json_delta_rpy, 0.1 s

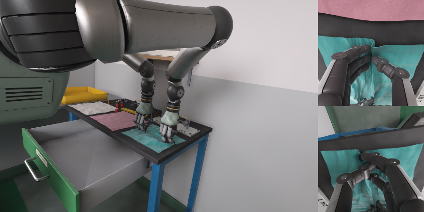R 561 -147 807, -2 0 -100, -100 6 2, 0, tips 0 1 139, 23 -9 141, 0 10 146, -23 -12 140. L 569 27 808, -1 1 -100, 100 -6 -1, 2, tips 0 11 144, 23 -10 146, 0 -9 146, -23 -10 146. Base. Camera -30 -536 1153, 76 60 -25, 64 -76 11

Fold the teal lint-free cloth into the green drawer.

{"left": {"position": {"x": 0.0, "y": -0.4, "z": -0.2}, "grip": 0.00, "thumb": {"thumb_x": 0.0, "thumb_y": -8.1, "thumb_z": -5.2}, "index": {"index_x": 0.0, "index_y": 4.5, "index_z": -2.1}, "middle": {"middle_x": 0.0, "middle_y": 4.4, "middle_z": -2.1}, "ring": {"ring_x": 0.0, "ring_y": 4.7, "ring_z": -2.0}}}
